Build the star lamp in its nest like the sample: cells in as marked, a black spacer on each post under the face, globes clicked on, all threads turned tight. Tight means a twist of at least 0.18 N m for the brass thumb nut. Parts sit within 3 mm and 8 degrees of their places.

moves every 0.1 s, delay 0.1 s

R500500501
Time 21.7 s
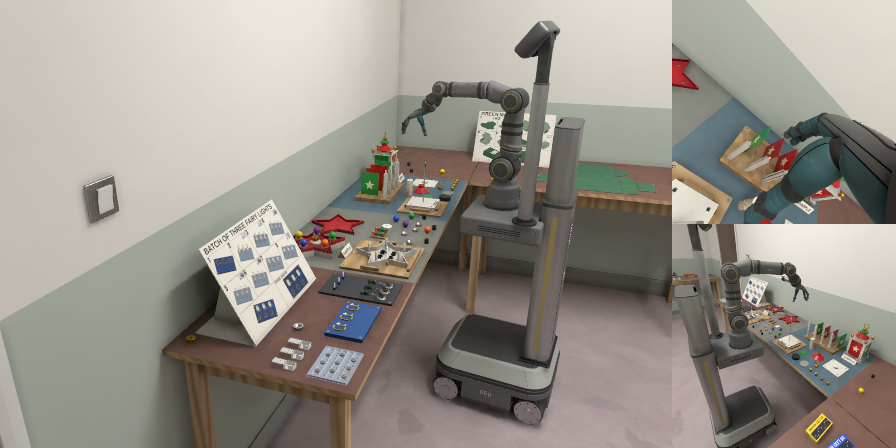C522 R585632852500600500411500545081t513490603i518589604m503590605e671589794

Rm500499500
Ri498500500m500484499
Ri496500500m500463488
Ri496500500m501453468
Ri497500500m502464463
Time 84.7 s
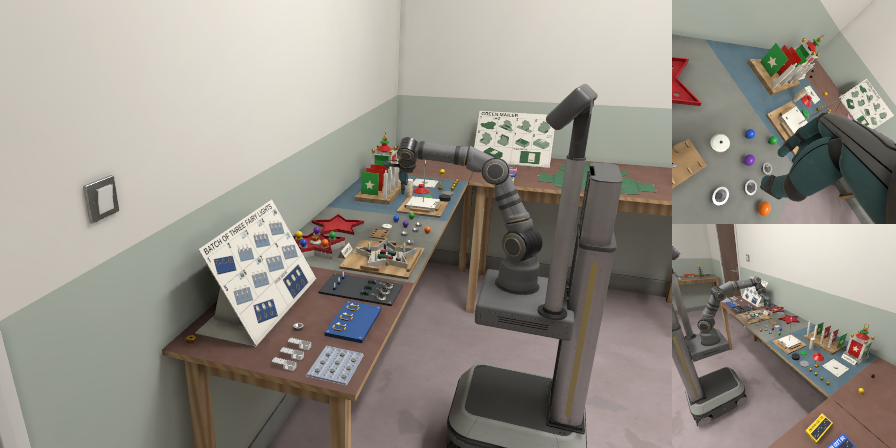C522 R566669772500600500513500599017t512519605i513560605m505536562e638635719

B508451500
B509446499
B510441499
B510438500
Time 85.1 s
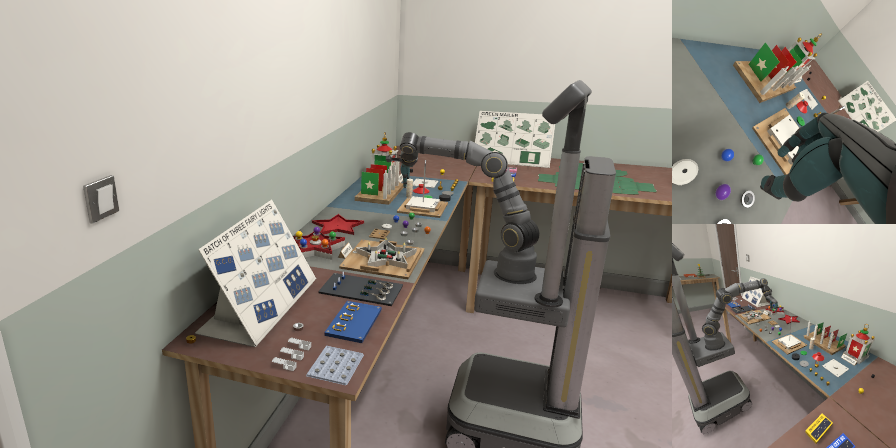C522 R570669792500600500514500599017t512519605i513560605m505536562e642635740

B511435500
B511432500
B512430500
B512429500
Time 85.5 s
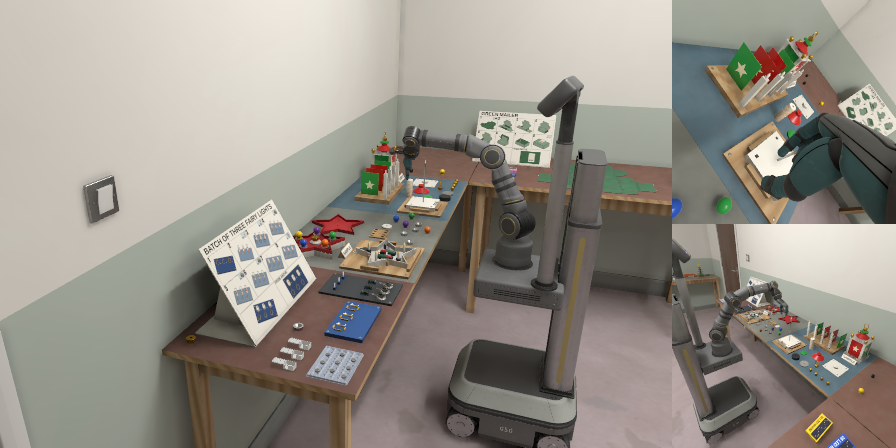C522 R576669820500600500514500599017t512519605i513560605m505536562e648635768

B512428499
B512427499
B512427500
B512427500
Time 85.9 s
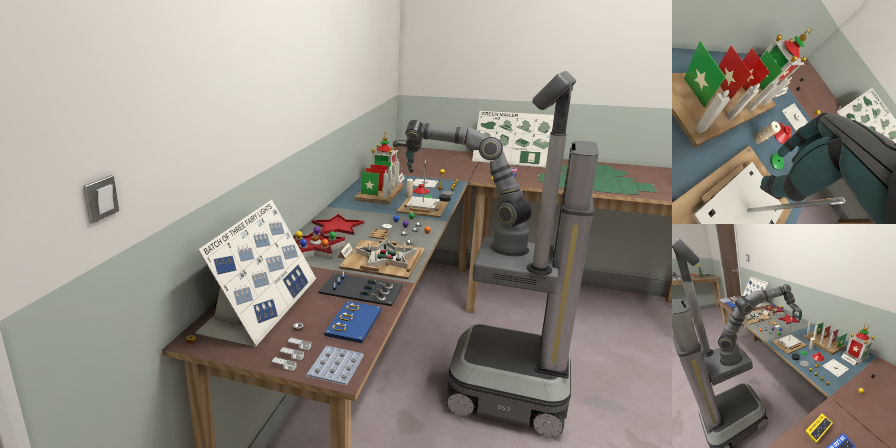C522 R582669852500600500514500599017t512519605i513560605m505536562e654635799

B512429500
B512431500
B512433500
B511436499
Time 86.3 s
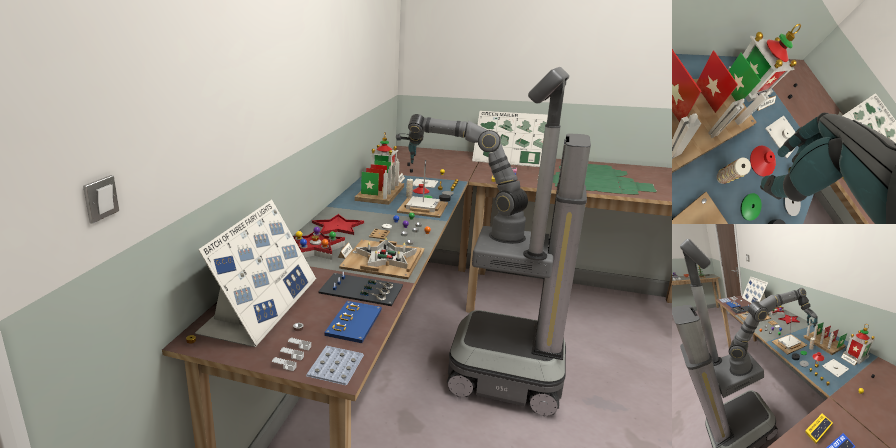C522 R588669882500600500514500599017t512519605i513560605m505536562e660635829

B510439499
B509443500
B509448500
B508453500
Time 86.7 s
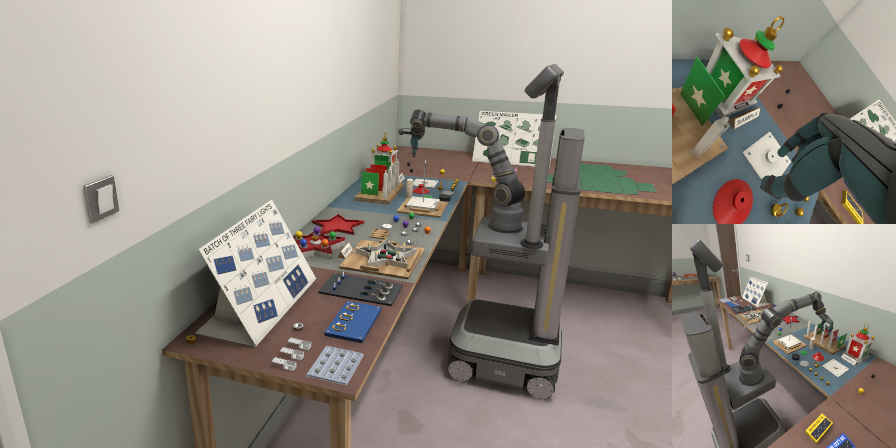C522 R593669909500600500514500599017t512519605i513560605m505536562e665635856

B507457500
B506463500
B505469500
B504475500
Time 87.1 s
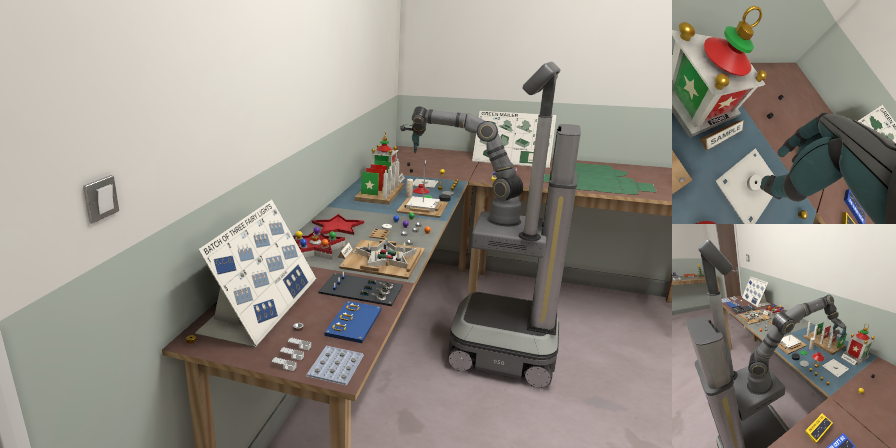C522 R597669928500600500514500599017t512519605i513560605m505536562e669635874

B503480500
B503487500
B502493500
hold
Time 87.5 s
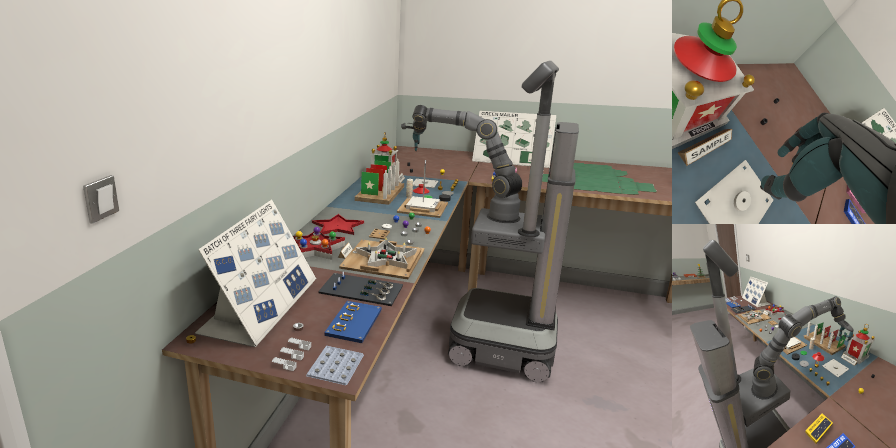C522 R599669937500600500514500599017t512519605i513560605m505536562e671635883

hold
hold
hold
R500501503
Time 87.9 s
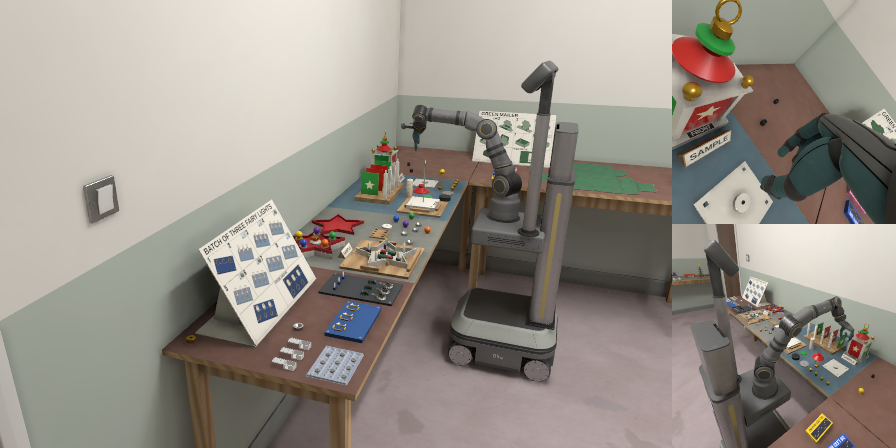C522 R599669937500600500514500599017t512519605i513560605m505536562e671635884

R501506514500498500500
R502512529500495500500
R503519547500489500500
R503524558500483500500
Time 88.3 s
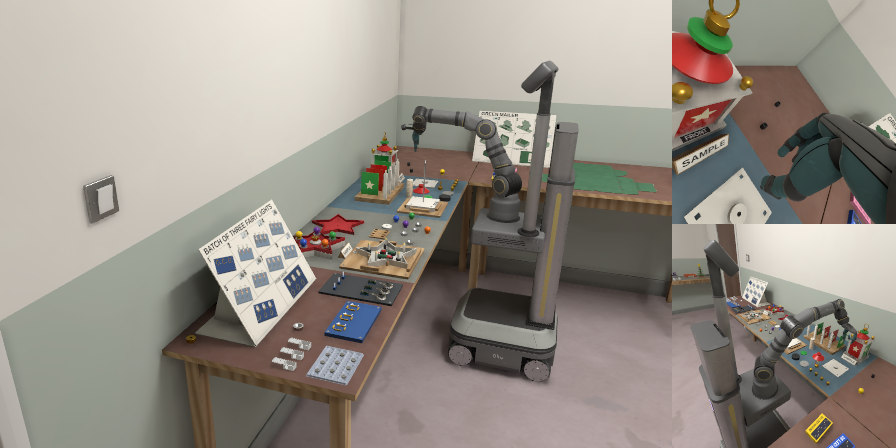C522 R599672944500600500510500600017t512519605i513560605m505536562e670636885

R504527566500478500500
R504529568500475501500
R504529568500475501500
R504529564501476501500
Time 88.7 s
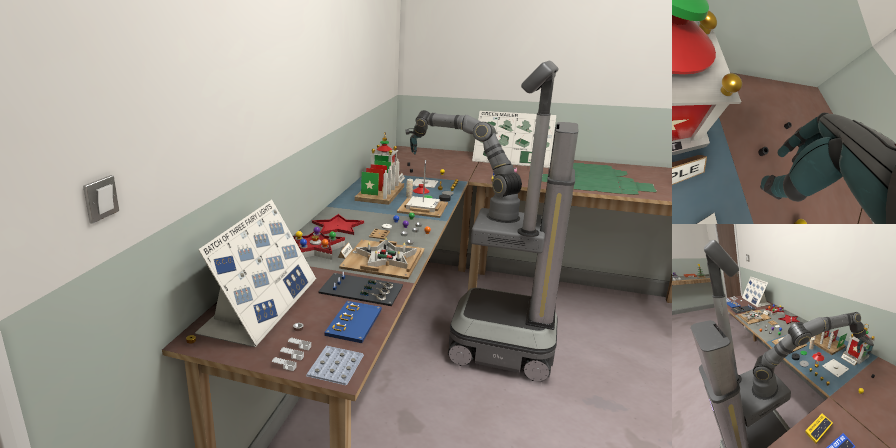C522 R600682968501600499481501598017t512519605i513560605m505536562e671641896

R503531553501480501500e501533536
R502533539501485501500e502529528
R501532523
R500526510
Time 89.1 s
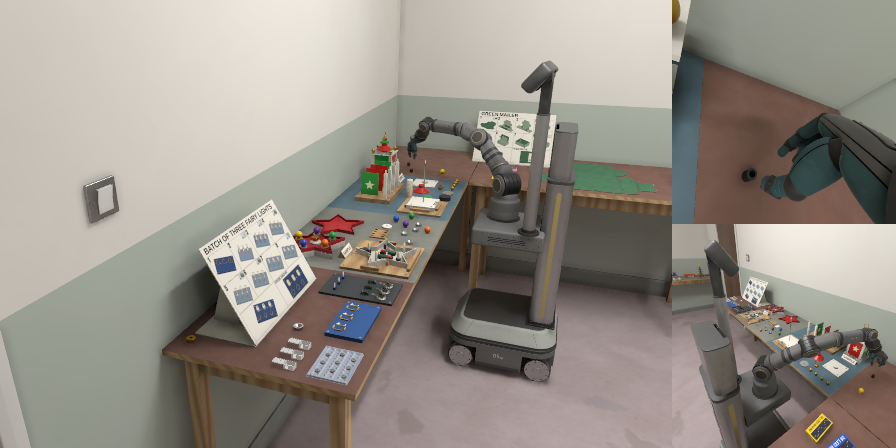C522 R601694986500600499459501591017t512519605i513560605m505536562e671653909

R500516503
hold
hold
hold
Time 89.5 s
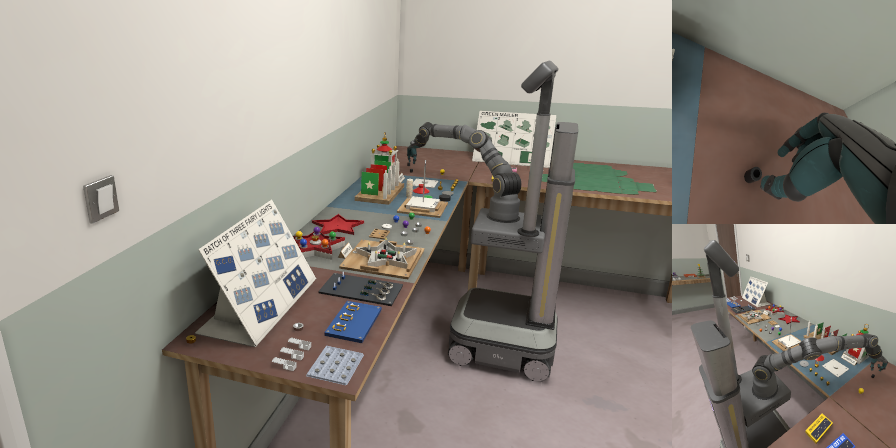C522 R601700988500600500458500591017t512519605i513560605m505536562e671655911

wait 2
R500512499
R500523499
R500530499
R500526500
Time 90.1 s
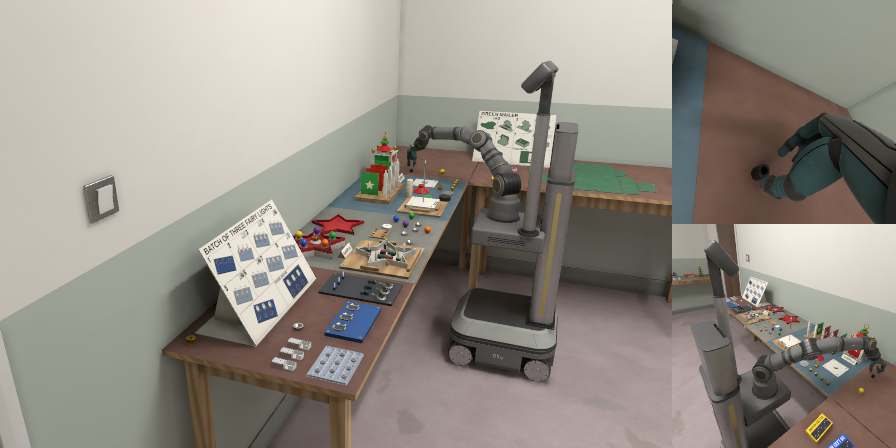C522 R601705988500600500458500591017t512519605i513560605m505536562e672655911

R500517500
R500507500500499500500
hold
Rt500503500i500497500
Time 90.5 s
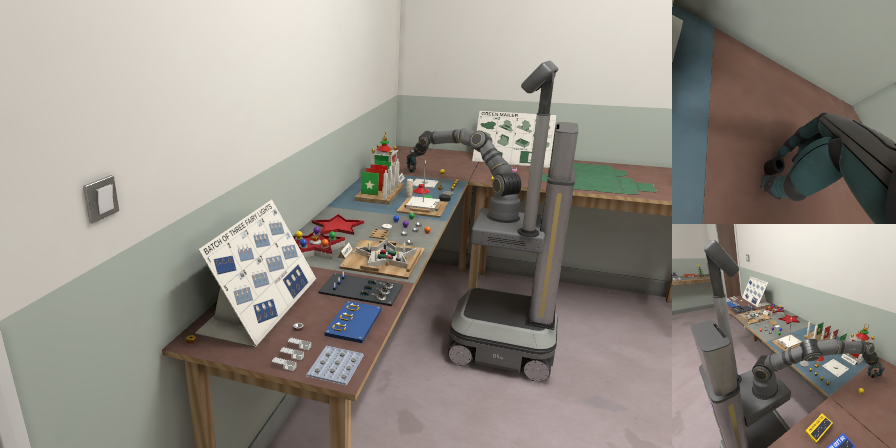C522 R601711988500600500457500590017t512519605i513560605m505536562e672656912

Rt500505500i500495500
R500500500t500505500i500495500
Rt500505500i500495500
Rt500504500i500495500
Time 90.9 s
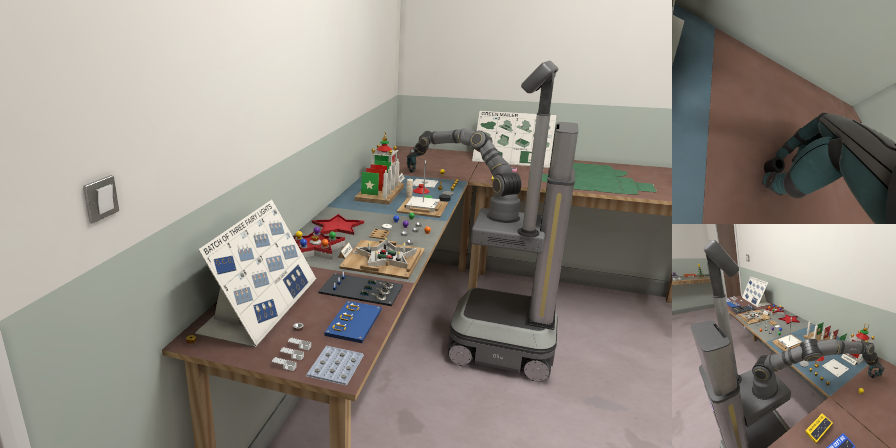C522 R601711988500600500457500590010t513523605i513556605m505536562e672656912

Rt500504500i500495500
Rt500504500i500495500
Rt500501500i500498500
Rt501506498i501494498m500500499
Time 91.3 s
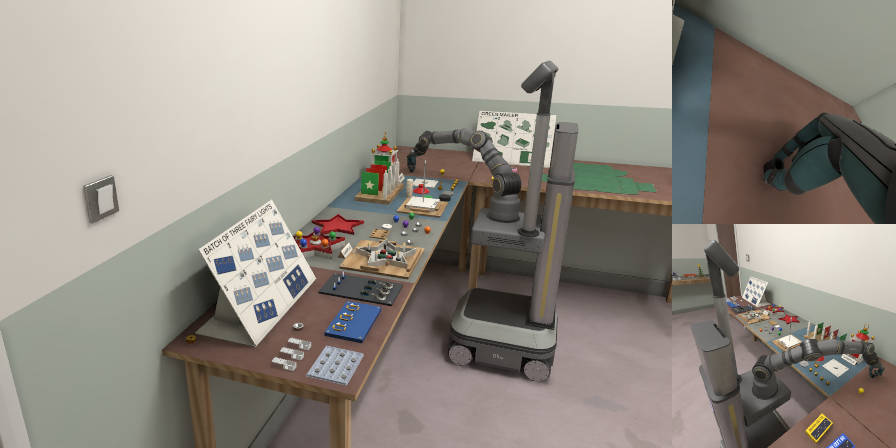C522 R601711988500600500457500590005t513526605i513552606m505536562e672656912

Rt501511496i502489496m500500497
Rt501514495i502487495
Rm500500497
Rt501514496i502487495m500500497
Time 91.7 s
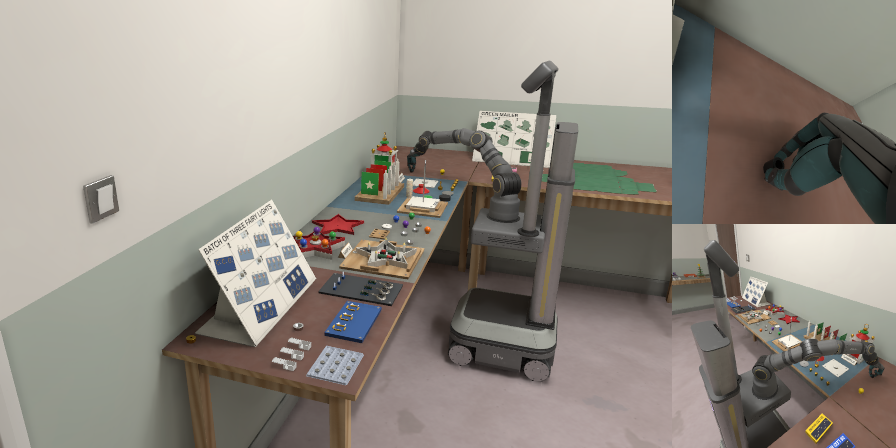C522 R601711988500600500457500590004t513527604i513550605m505536560e672656912

hold
Rm500500497
hold
R500491499
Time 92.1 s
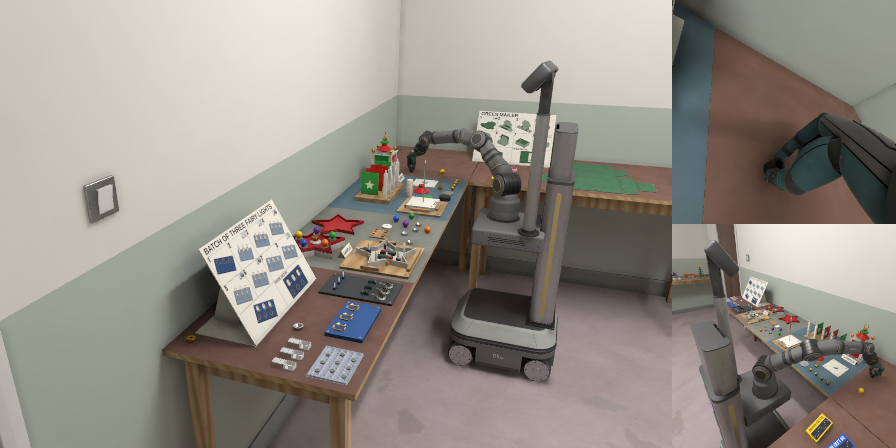C522 R601711988500600500457500590004t512527604i513550605m505537557e672656912

R499477498m500500498
R498463489500499500500
R495455474500498500500
R493456456500496500500t502514496m500501498e512470477
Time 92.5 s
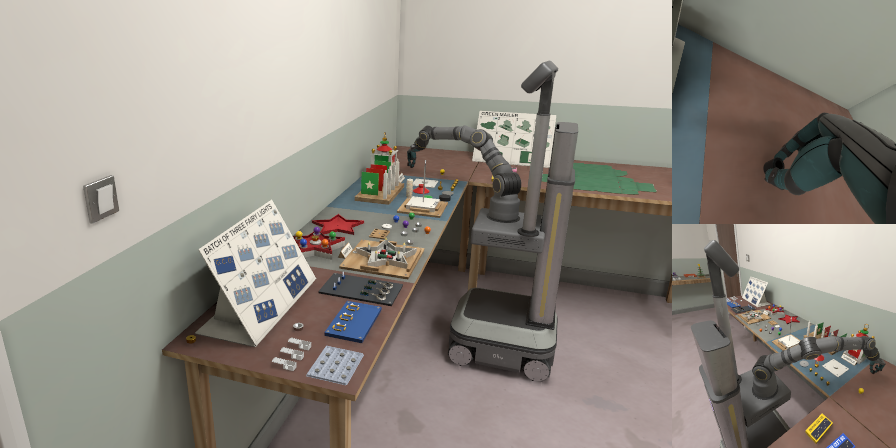C522 R601702985500600500456500590004t512527604i513550605m506537555e672654910

R490463442500495499500e514466471
R489469435500495499500e514467466
R488472432499495500500
R488473432499494500500
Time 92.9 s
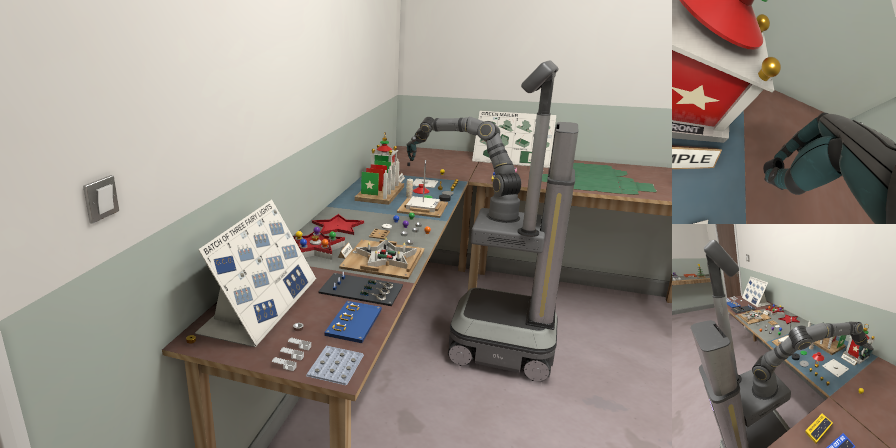C522 R597688964500600501451499587004t512527605i513550605m506538553e677642900

R488473432499493500500
R488473431499493500500
R488473431499494500500
R488473432499494500500
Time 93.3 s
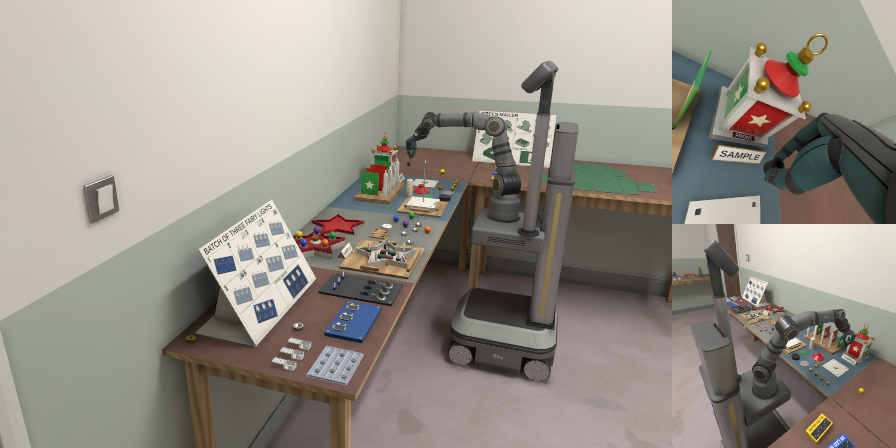C522 R593678938500600500444499583004t512527605i513550605m506538553e681633885

R488472433500494499500
R489473434500494499500
R489473435499495500500
R490476441499496500500
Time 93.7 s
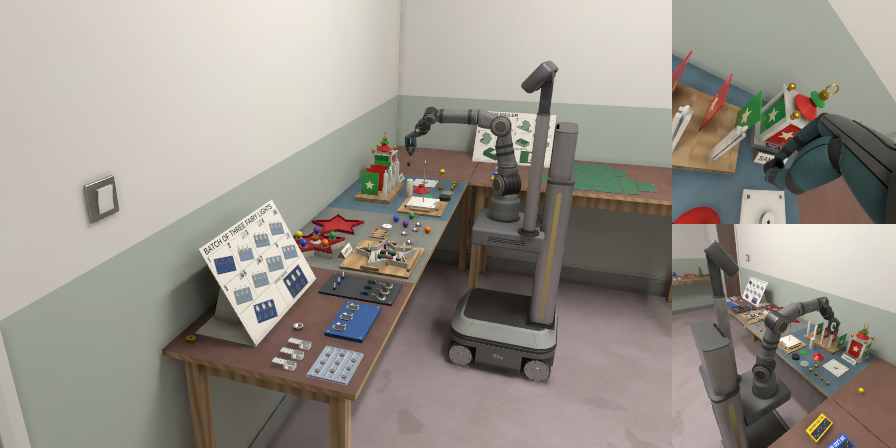C522 R589668912500600501438500578004t512527605i513550605m506538553e682629872

R491479448
R492483459
R494487469
R496492480
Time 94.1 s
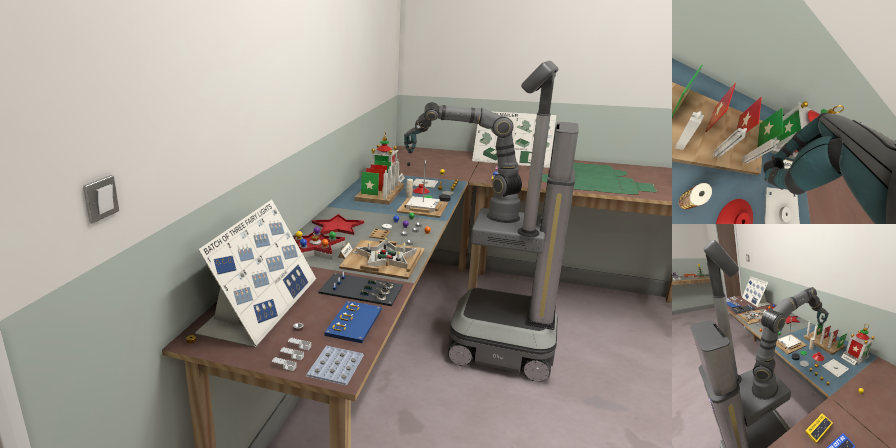C522 R586660893500600500436500577004t512527605i513550605m506538553e682629868

R498496490
hold
hold
hold
B500502500
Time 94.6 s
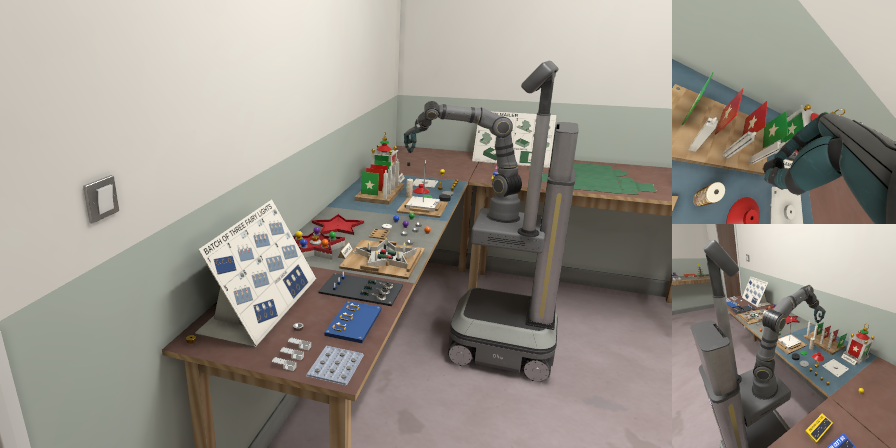C522 R586659889500600500436500577004t512527605i513550605m506538553e681629868

Rt503514495 B498509500
B496519501
B494530501
B492539501
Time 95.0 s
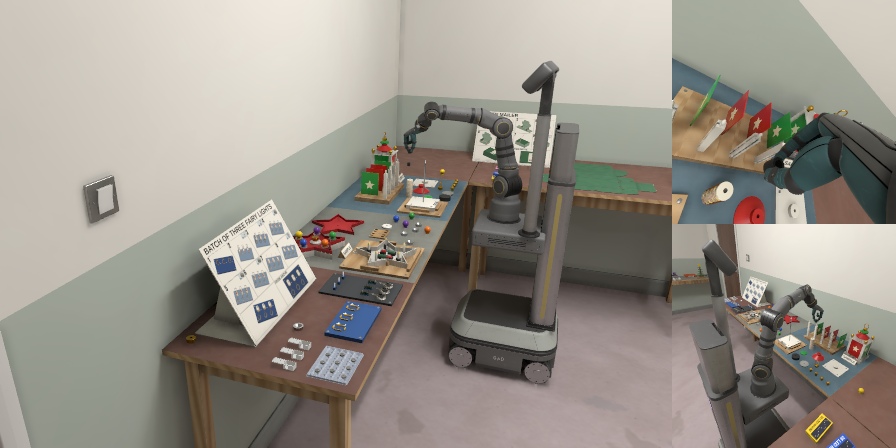C522 R585659884500600500436500577004t513527604i513550605m506538553e680629864

B490547501
B488554502
B487559502
B487563502
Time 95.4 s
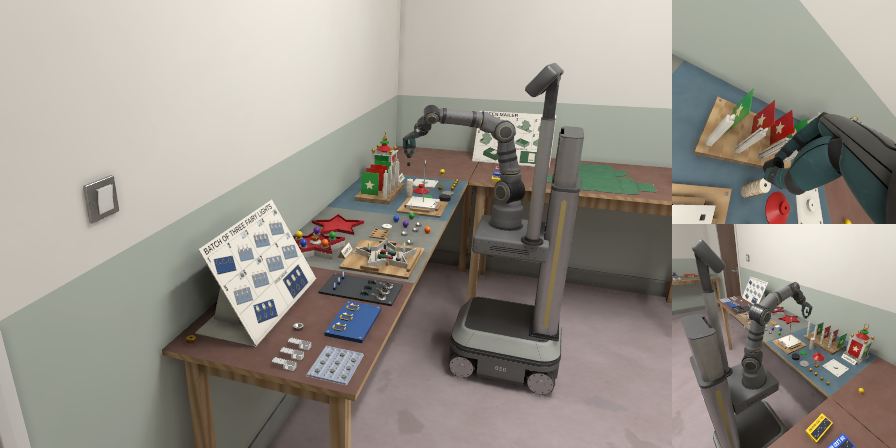C522 R581659862500600500435500576004t514527604i513550605m506538553e677629844

B486566502
B486568502
B486567502
B487564502
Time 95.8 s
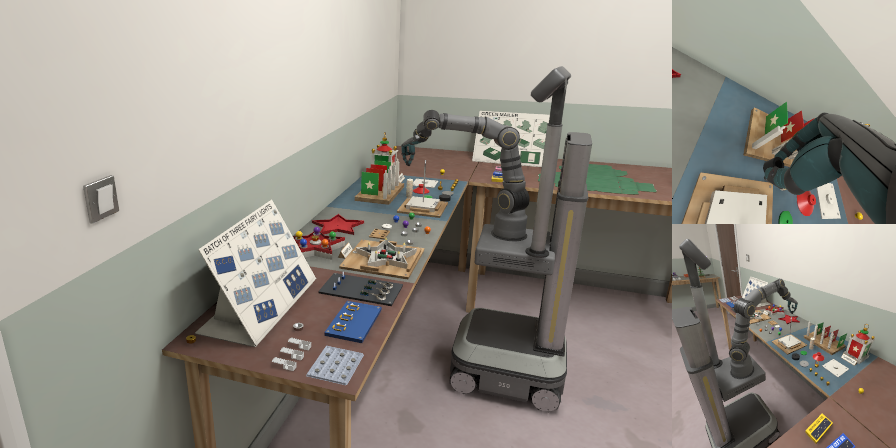C522 R577659832500600500435500576004t514527604i513550605m506538553e673629816

B488559502
B489554502
B490548502
B491540501
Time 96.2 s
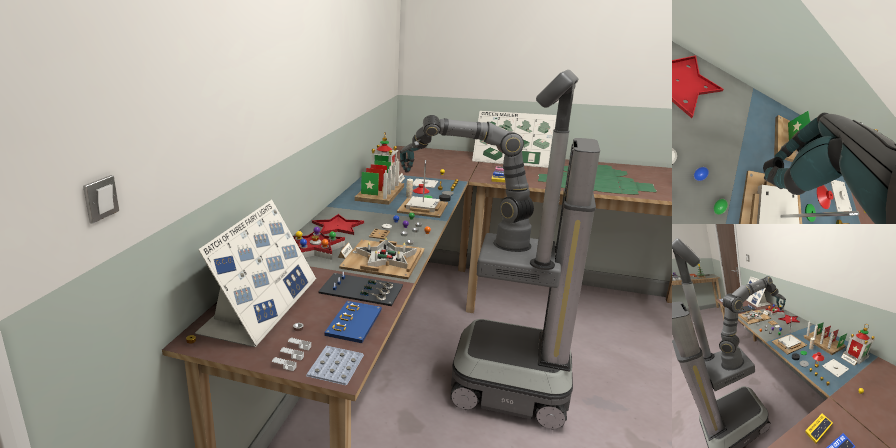C522 R573659806500600500434500575004t514527604i513550605m506538553e669629789

B493531501
B496521501
B498510500
hold
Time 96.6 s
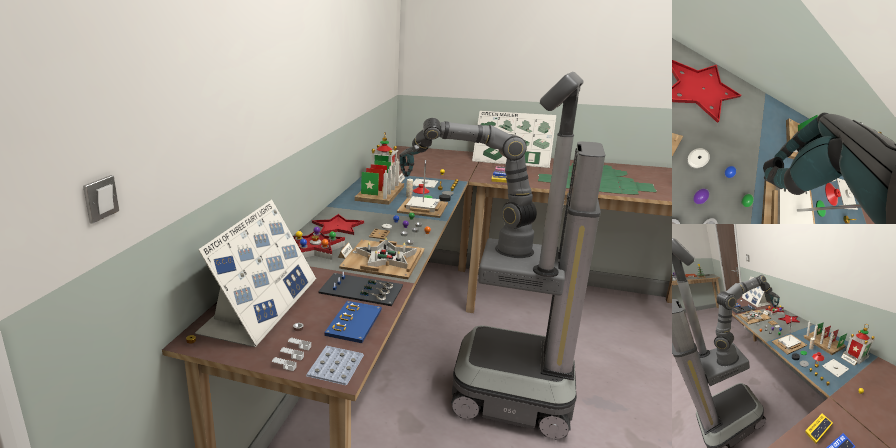C522 R571659793500600500434500575004t514527604i513550605m506538553e667629775

hold
hold
hold
Rt500513496
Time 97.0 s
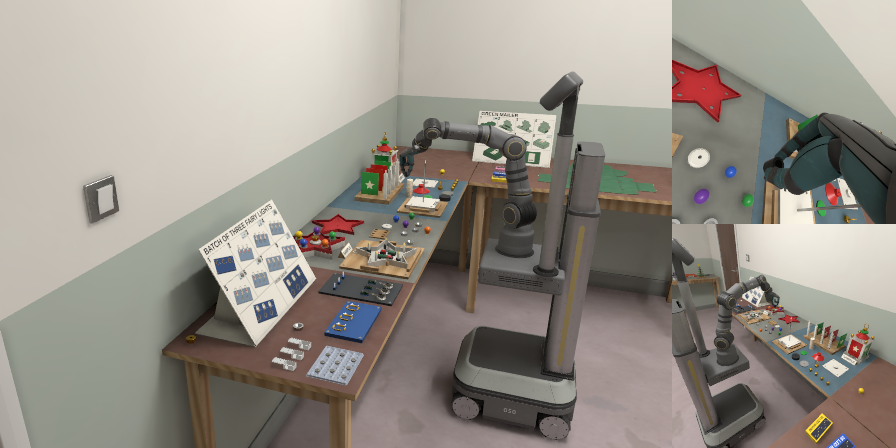C522 R571659794500600500434500575004t514527604i513550605m506538553e667629775

R500499501
hold
hold
hold
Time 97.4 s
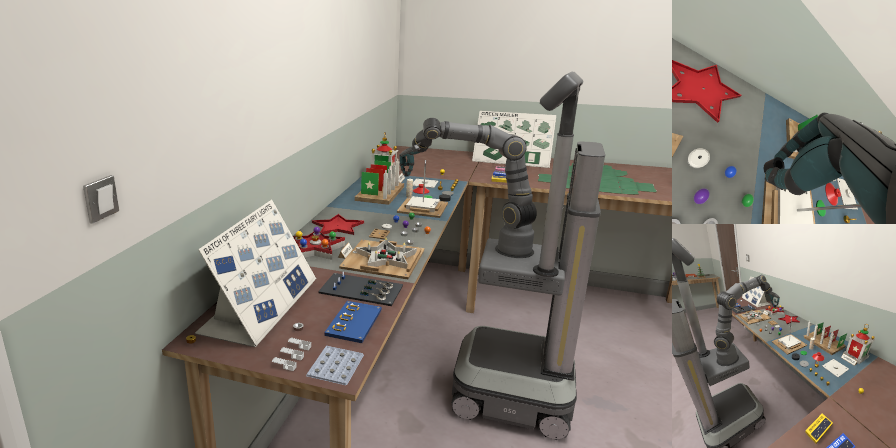C522 R571658794500600500434500575004t512527604i513550605m506538553e667629775

R498504486500499500500
R497509469500496500500
R495515450500490500500
R494519439500484500500
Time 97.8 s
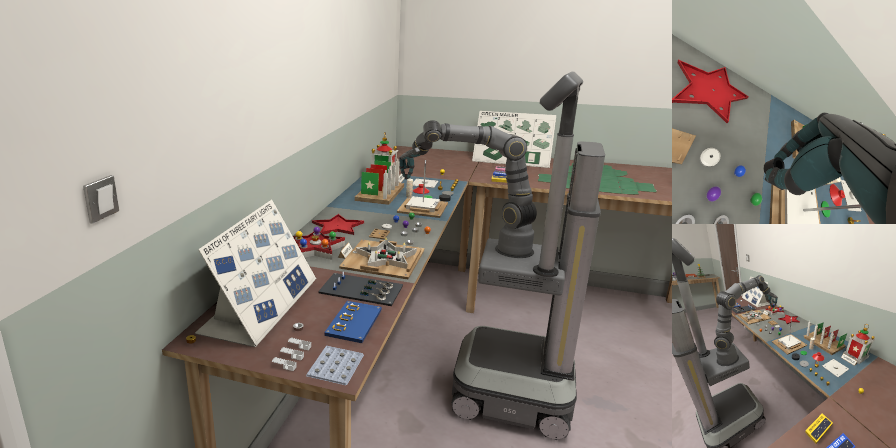C522 R570661786500600500432500573004t512527604i513550605m506538553e667629774

R492521432500478500500t502514496
R492522430499474500500
R492522429499472500500
R492522428499471500500
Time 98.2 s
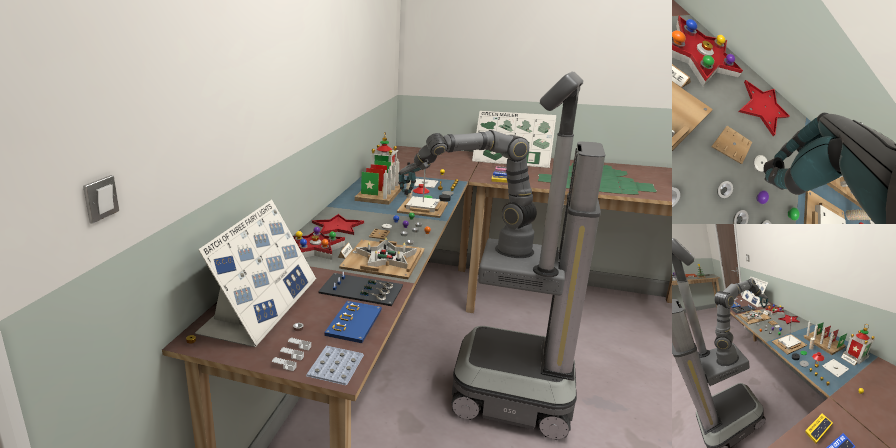C522 R568669760500600500414500550004t512527605i513550605m506538553e668628770

R492521428500470500500e476507513
R492522429499471500500e468510513
R492522430499474500500e463513508
R492523433499477500500e462515501
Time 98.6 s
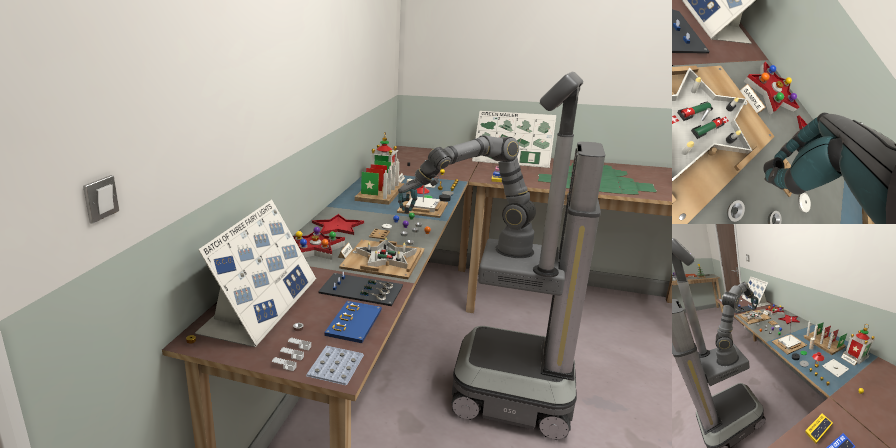C522 R565677733500600500401500515004t512527605i513550605m506538553e660631774

R494528446499482500500e467515496
R496533462499488500500e475513495
R497532479499494501500e485509497
R498527492
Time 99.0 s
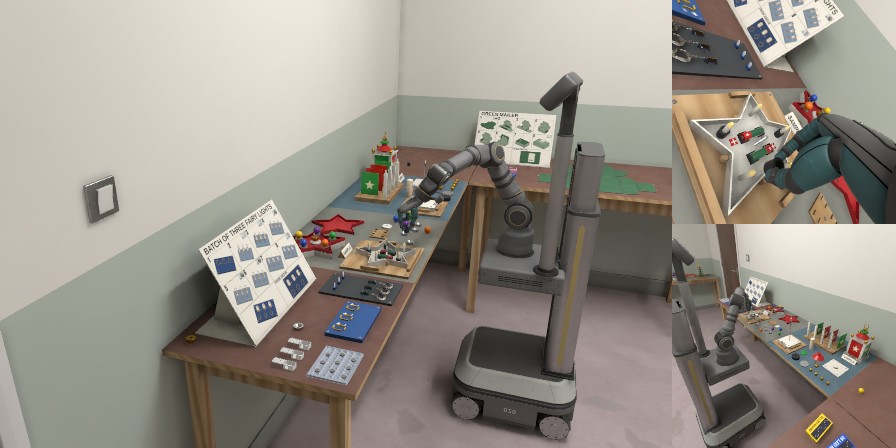C522 R564688714501600500400501493004t512527605i513550605m506538553e647636773

R500516499
hold
R500501501500500500500t503514495i502488496
hold
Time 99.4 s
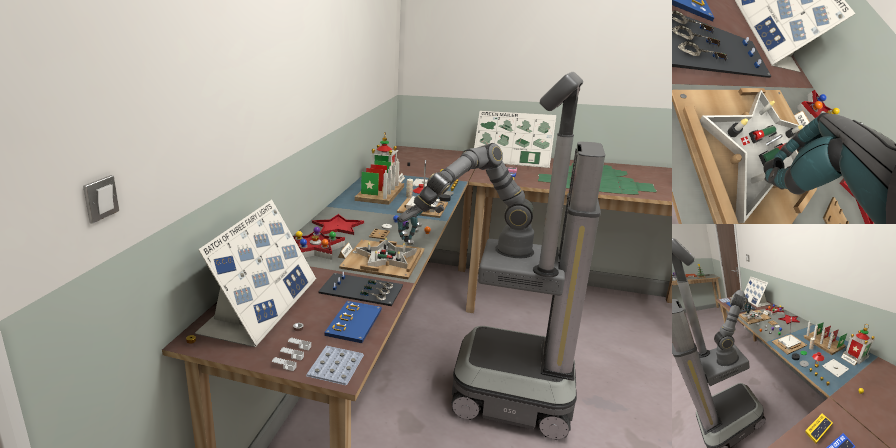C522 R564694712500600500400500492004t512527605i513550605m506538553e645637772

hold
R498506506
R496514510
R496522509
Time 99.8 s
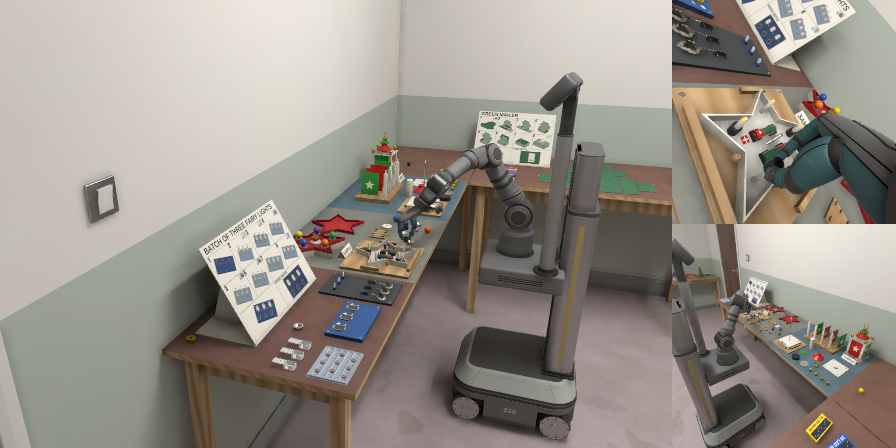C522 R563696713500600500400500492004t514528604i513551605m506538553e644638773

R498525504
R500525501
R500523501t501510497i502490497
R500515501t500503499i500497499
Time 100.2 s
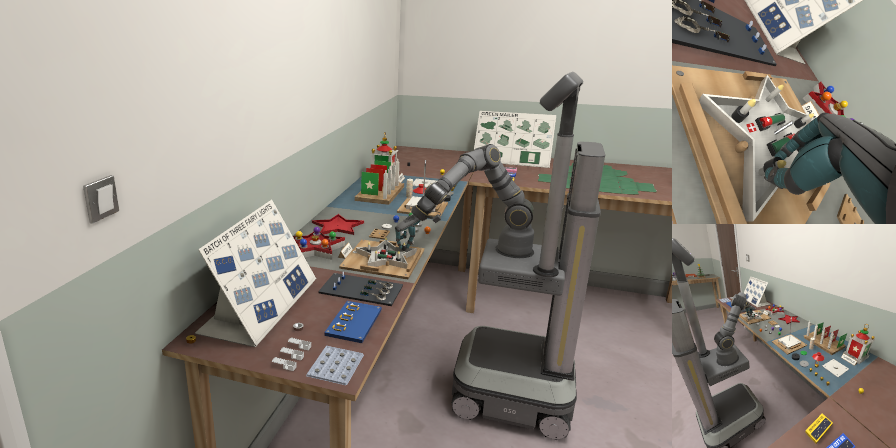C522 R562705715500600500400500492004t513528604i513551605m506538553e643639773

Rt500499500i500501500
R500500500t500499500
Rt500498500i500502500
Ri500502500
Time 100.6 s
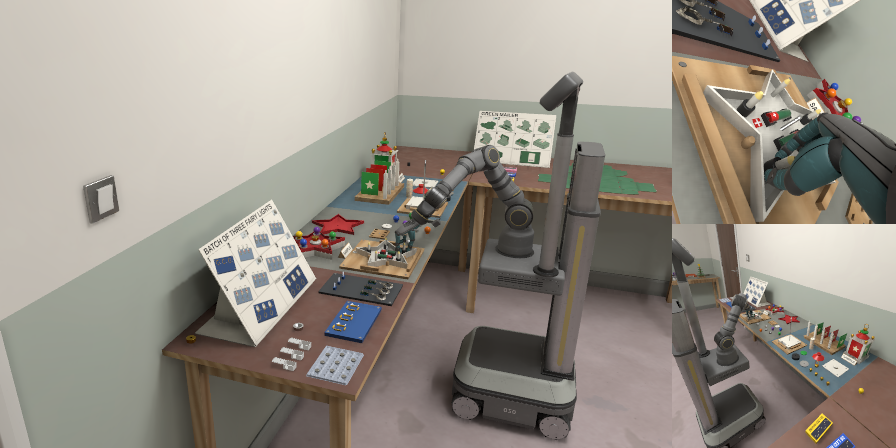C522 R562708715500600500400500492007t513526604i513553606m506538553e642639773

Rt501496500i500504500
Rm500500501
Rt500498500m500500503
Rm500500505
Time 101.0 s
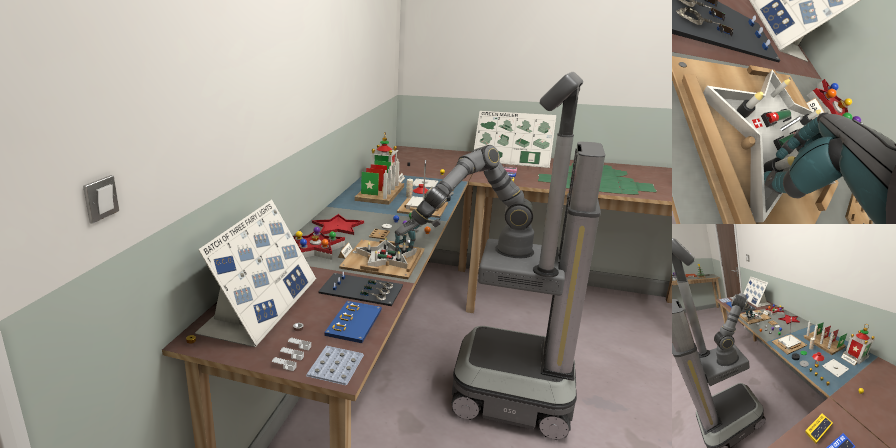C522 R562708715500600500400500492012t514523604i513556606m506538553e642639773

Rm500500505
Rm500499504
Rm500499504
hold
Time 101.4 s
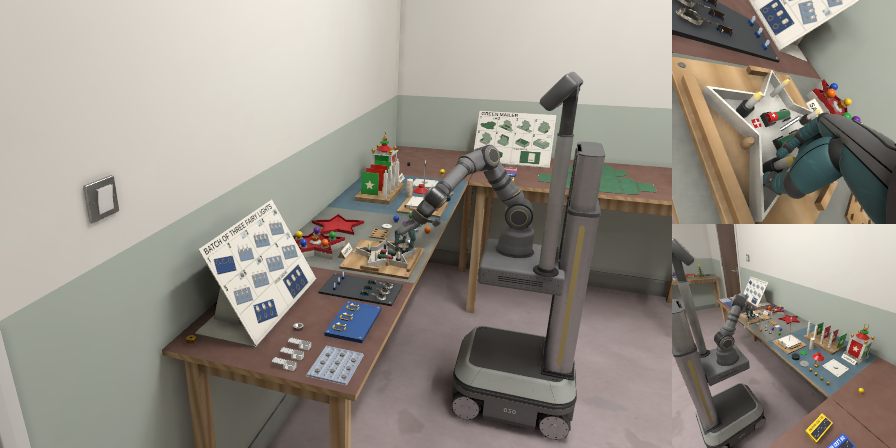C522 R562707715500600500400500493012t513522604i513557606m506537558e642639773

Rm500500503
hold
R500493501
R500482501
R500470501m499500499
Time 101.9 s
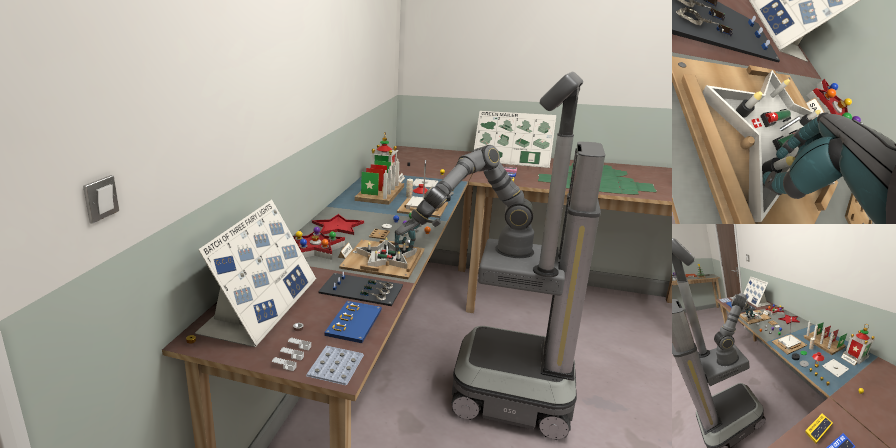C522 R562707715500600500400500492012t513522604i513557606m506536561e642639773

R500465501m499500500
R500466501e504497503
R500472501t499500500m500500501
R500481501
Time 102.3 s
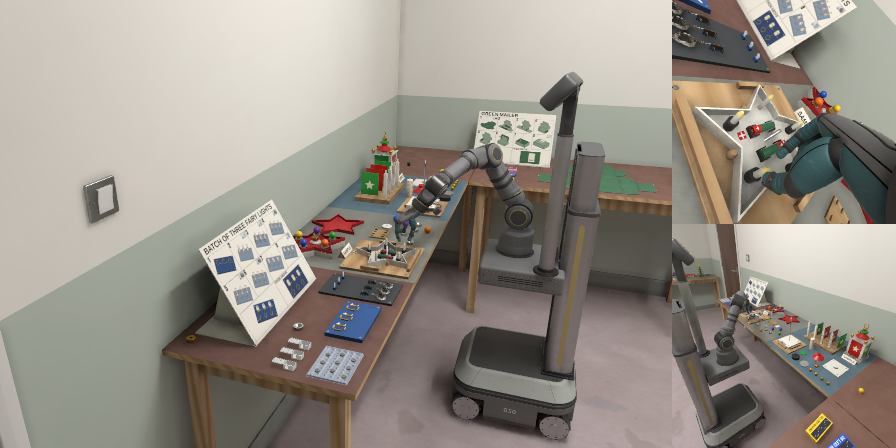C522 R562695715500600500400500492012t513522604i513557606m505536561e645637773

hold
Rm500500501
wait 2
R500498501
R500495501e500496500
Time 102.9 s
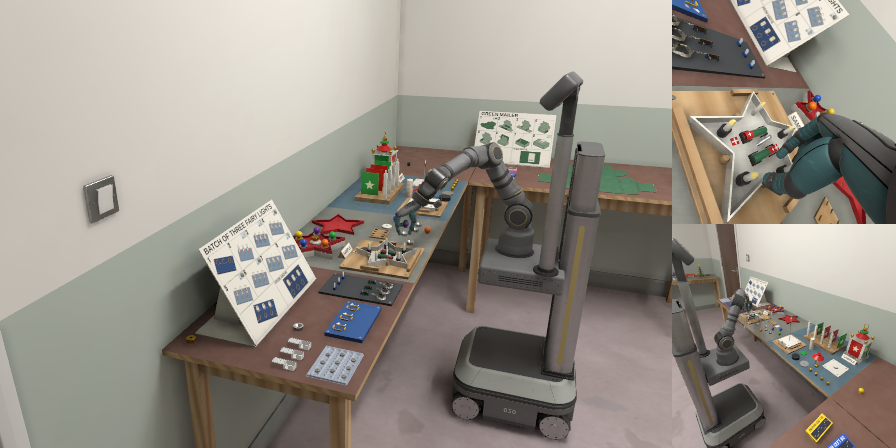C522 R562690715500600500400500492012t513522604i513557606m505536562e645637773

R500489501e500490500
R500484500e500484500
R500479500e500480500
R500474501e500477500
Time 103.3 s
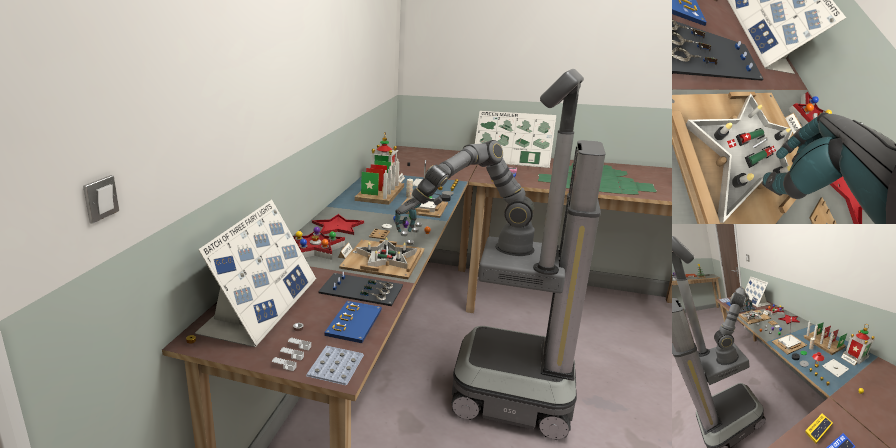C522 R562687715500600500400500492012t513522604i513557606m505536562e645634773

R500471501e501476500
R500473501e501476500
R500475501e500477500
R500476501e500477500
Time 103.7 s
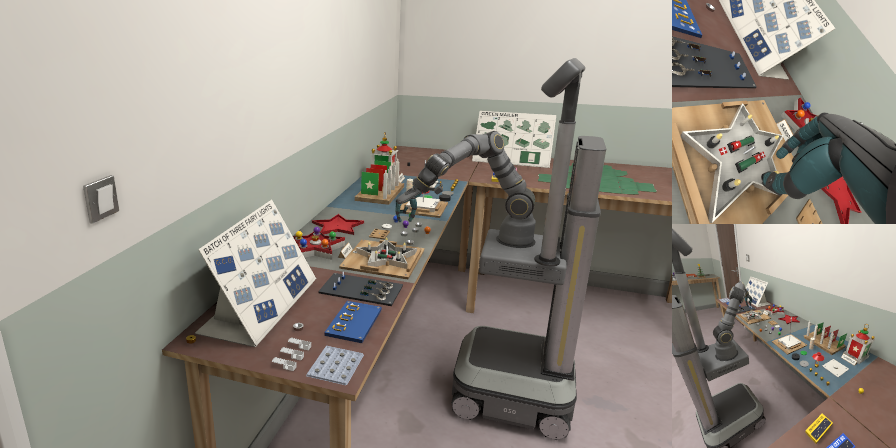C522 R562677715500600500400500492012t513522604i513557606m505536562e645625773

R500476501e500477500
R500477501e500477500
R500476501e500477500
R500477501e500477500
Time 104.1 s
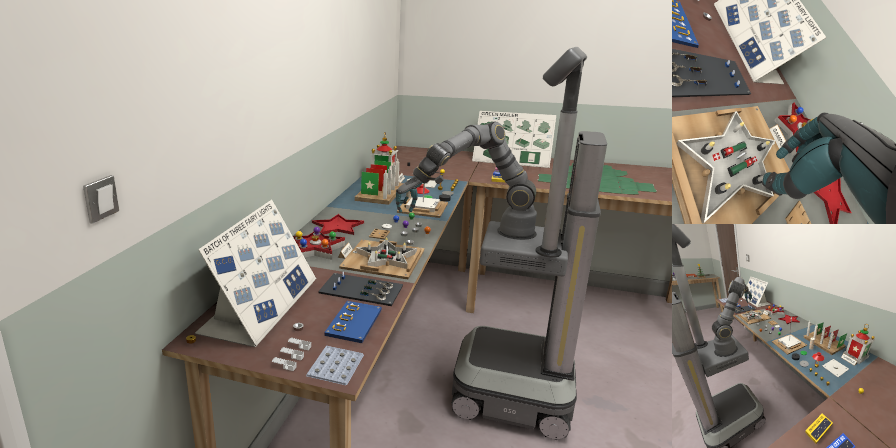C522 R562668715500600500400500492012t513522604i513557606m505536562e645616773

R500476501e500477500
R500477501e500477500
R500476501e500477500
R500477501e500477500
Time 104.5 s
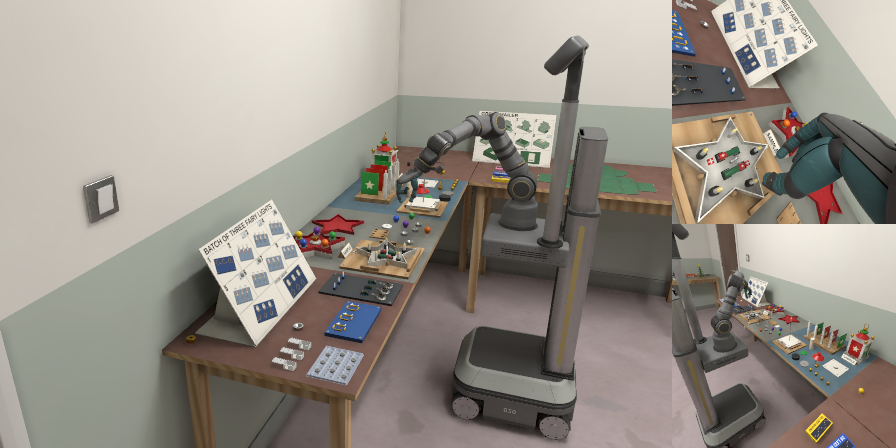C522 R562659715500600500400500492012t513522604i513557606m505536562e645608773

R500477501e500477500
R500477501e500477500
R500477501e500477500
R500477501e500477500
